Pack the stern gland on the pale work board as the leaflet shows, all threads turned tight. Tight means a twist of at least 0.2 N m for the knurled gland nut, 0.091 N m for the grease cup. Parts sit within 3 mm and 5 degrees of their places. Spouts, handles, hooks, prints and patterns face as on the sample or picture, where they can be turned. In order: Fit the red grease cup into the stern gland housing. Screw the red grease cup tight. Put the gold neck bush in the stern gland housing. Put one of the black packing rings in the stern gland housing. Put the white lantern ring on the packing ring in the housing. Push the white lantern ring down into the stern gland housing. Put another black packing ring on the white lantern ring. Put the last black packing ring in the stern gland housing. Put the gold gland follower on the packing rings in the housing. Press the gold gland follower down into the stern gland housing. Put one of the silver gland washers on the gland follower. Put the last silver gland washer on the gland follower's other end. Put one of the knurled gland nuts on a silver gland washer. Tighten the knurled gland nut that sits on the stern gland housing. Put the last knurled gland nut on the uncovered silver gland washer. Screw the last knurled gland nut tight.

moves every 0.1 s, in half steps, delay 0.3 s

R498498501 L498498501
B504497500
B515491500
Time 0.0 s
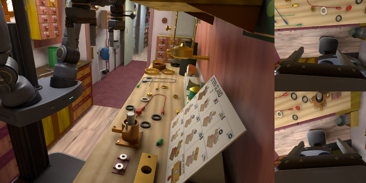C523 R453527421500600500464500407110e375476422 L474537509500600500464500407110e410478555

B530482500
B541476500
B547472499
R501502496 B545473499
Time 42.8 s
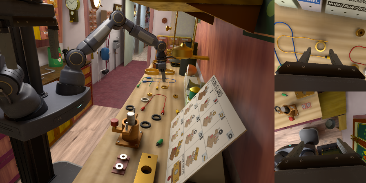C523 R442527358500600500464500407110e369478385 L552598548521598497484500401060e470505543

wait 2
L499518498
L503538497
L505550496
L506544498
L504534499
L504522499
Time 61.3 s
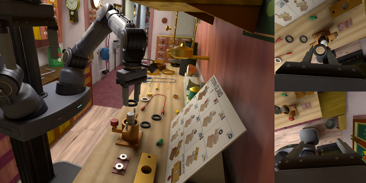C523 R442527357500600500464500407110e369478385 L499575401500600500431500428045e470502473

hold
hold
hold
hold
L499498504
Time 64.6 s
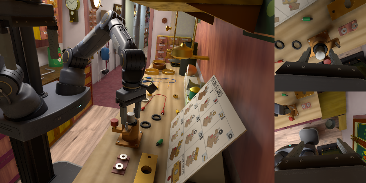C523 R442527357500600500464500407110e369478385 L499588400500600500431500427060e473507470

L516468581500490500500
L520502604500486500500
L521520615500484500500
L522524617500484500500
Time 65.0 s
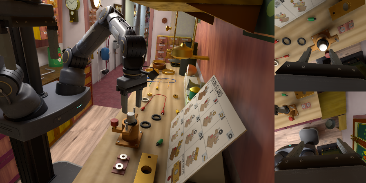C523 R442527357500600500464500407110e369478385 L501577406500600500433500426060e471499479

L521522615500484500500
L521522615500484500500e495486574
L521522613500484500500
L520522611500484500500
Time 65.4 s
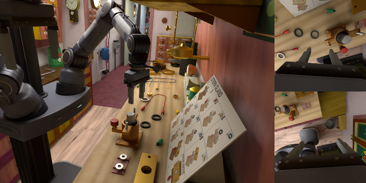C523 R442527358500600500464500407110e369478385 L506582432501600500443500418060e470493496

L521522613500484500500
L521522615501484502500
L521522615501484502500
L520522611500484500500
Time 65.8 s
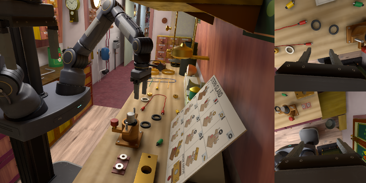C523 R442527358500600500464500407110e369478385 L510586452501600500451500413060e467491510

L521522613502484499500
L520524609502486499500
L516530581500490500500
L508534550500494500500
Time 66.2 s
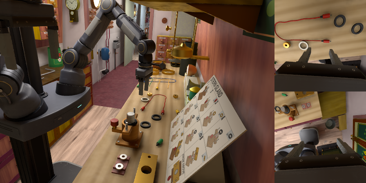C523 R442527358500600500464500407110e369478385 L515591476500600499462500408060e464490520

L502524520
hold
hold
hold
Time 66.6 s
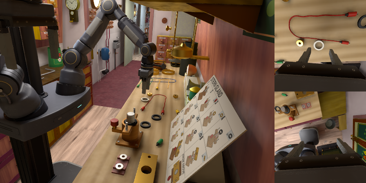C523 R442527358500600500464500407110e369478385 L518598491500600500468500405060e465491524

hold
hold
L499498498
hold
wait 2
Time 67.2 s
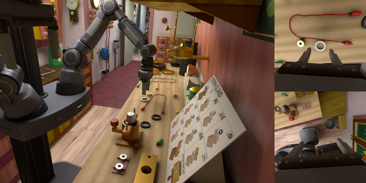C523 R442527358500600500464500407110e369478385 L518598490500600500468500405060e465491524

L496520501
L497540503
L497550503
L496546501
L496536501
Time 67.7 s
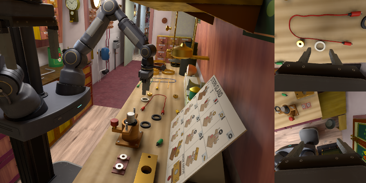C523 R442527358500600500464500407110e369478385 L517600490500600500468500405060e467493523

L498524501
L498512501
hold
hold
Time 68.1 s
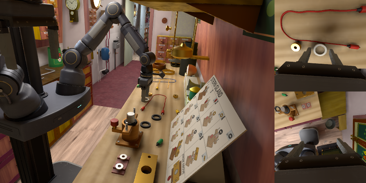C523 R442527358500600500464500407110e369478385 L517610490500600500468500405060e471496522

L498498501500500500480
hold
hold
hold
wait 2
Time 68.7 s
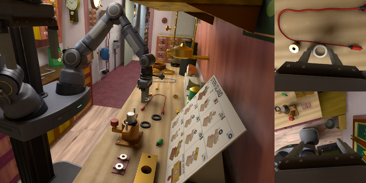C523 R442527358500600500464500407110e369478385 L517610491500600500468500405060e471496522

hold
hold
L499472496
L497446488
L491428461
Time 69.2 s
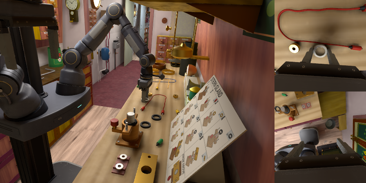C523 R442527358500600500464500407110e369478385 L517610491500600500468500405046e471496522

L484428432e479478485
L481442408e492488471
L478456396e503494460
L476466390500500500500e509500452
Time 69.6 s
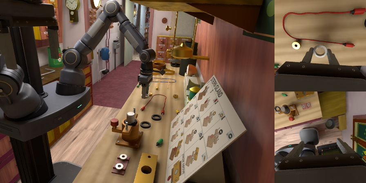C523 R442527358500600500464500407110e369478385 L516598483500600500468500405046e466491520

L476464392
L476464390
L478464390
L477466392
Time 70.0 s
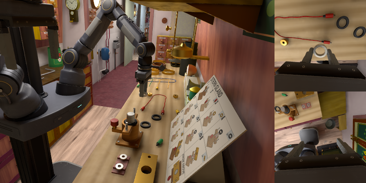C523 R442527358500600500464500407110e369478385 L512591464500600500468501405046e467491511

L477466394
L477466394
L479466394
L478466392
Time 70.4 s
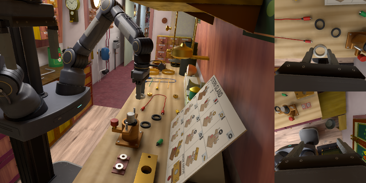C523 R442527358500600500464500407110e369478385 L508584441500600500468500405046e468492499

L477466392
L477472394
L479480400
L485508427
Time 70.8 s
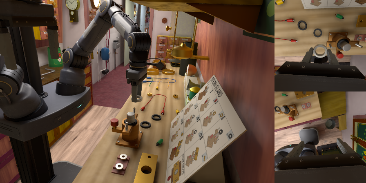C523 R442527358500600500464500407110e369478385 L503577418500600501468501405046e469496483

L491532463
L497530490
hold
L499498502
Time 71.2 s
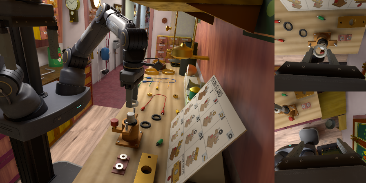C523 R442527357500600500464500407110e369478385 L500576400500600501468501405046e468502470

hold
hold
hold
L499500504
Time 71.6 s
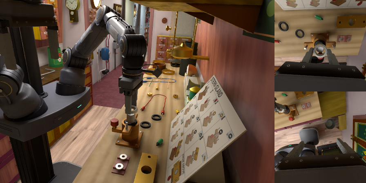C523 R442527357500600500464500407110e369478385 L499578399500600500468500405046e468502470

L500500506
hold
hold
hold
L499506502
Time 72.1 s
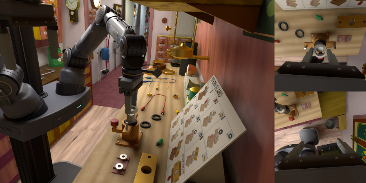C523 R442527357500600500464500407110e369478385 L499579400500600500468500405046e468502470

L497516503e509508502
L497526503
L499528502
L499530502
L499530502
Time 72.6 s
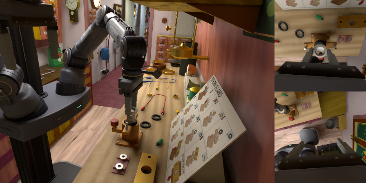C523 R442527357500600500464500407110e369478385 L499581400500600500468500405046e470503470

L499524502
L499518502
L499514502
L499514502
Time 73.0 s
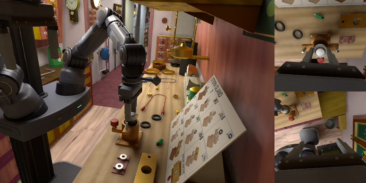C523 R442527357500600500464500407110e369478385 L499587400500600500468500405046e471505469

L499514502
L499518502
L499518502
hold
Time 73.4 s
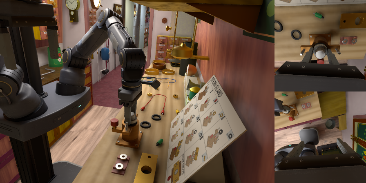C523 R442527358500600500464500407110e369478385 L499589400501600500468500405046e471505469

hold
L499508502501500502514
L499500502
hold
hold
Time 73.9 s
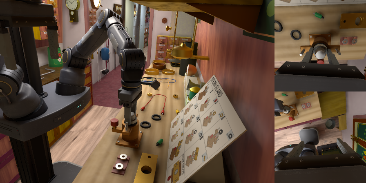C523 R442527358500600500464500407110e370478385 L499590400501600500468500405046e471506469

L497496503
hold
hold
hold
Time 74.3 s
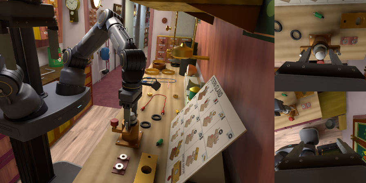C523 R442527357500600500464500407110e369478385 L499590400500600500468500405060e471506469

L501486502
L501474502499500498477
L501476502
L499490502500500500500
hold
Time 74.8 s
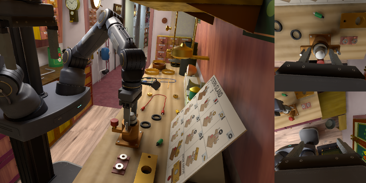C523 R442527357500600500464500407110e369478385 L499588400500600500468500405060e471505469

hold
hold
L499500502
L499504502
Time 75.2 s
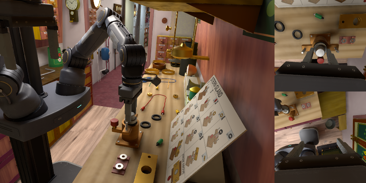C523 R442527357500600500464500407110e369478385 L499586400500600500468500405037e470504469

L499510502
L499514502
L499516502
L499522502
L499528504
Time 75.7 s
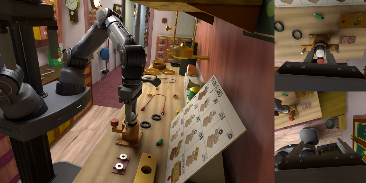C523 R442527358500600500464500407110e369478385 L499587400501600500468500405037e470505469

L499534504
L499540504
L499546504
L499552504
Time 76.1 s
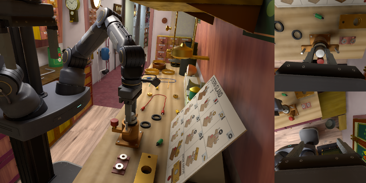C523 R442527358500600500464500407110e370478385 L499587400502600499468500405037e470505469

L499556504
L499562504
hold
R506502498 L504502499500500500500
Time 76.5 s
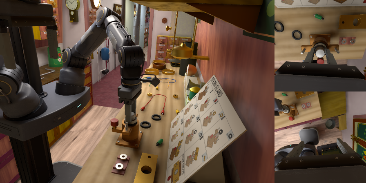C523 R441527358500600500464500407110e370478385 L499587400503600499468500405037e470504469

hold
hold
hold
hold
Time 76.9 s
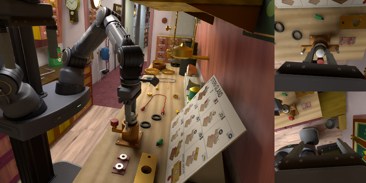C523 R442527357500600500464500407110e370479385 L500587399504600499468501405037e469504469

hold
L495502506501500504500
L493500506502500506500
L492500509502500506500
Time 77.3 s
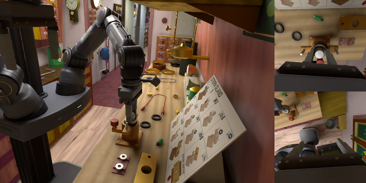C523 R442527357500600500464500407110e369478385 L500587399504600499468500405037e470504469

L492500509502500506500
L492502509
L495506506
L495512506
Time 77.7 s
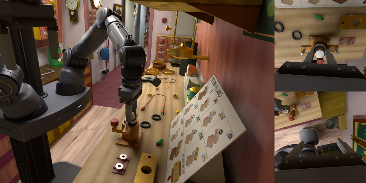C523 R442527357500600500464500407110e369478385 L500587400501600500468500405037e470504469

L495516506503500503500
L496522507
L494526508
L494532508504500505500
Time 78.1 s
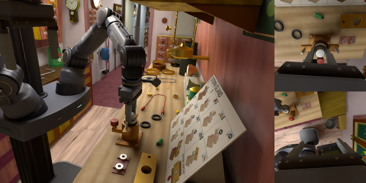C523 R442527358500600500464500407110e369478385 L499587400500600499468499405037e470505469

L494536508
hold
hold
hold
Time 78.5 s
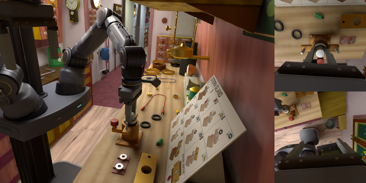C523 R442527358500600500464500407110e370478385 L499588400500600500469500405037e471506468

L494530508503502503500
L494536508
L494538508
L496538507503500503500
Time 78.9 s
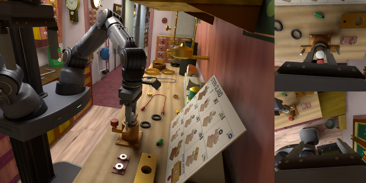C523 R442527358500600500464500407110e370478385 L499589400500600501468500405037e471506468

hold
hold
hold
L496506507501500502500
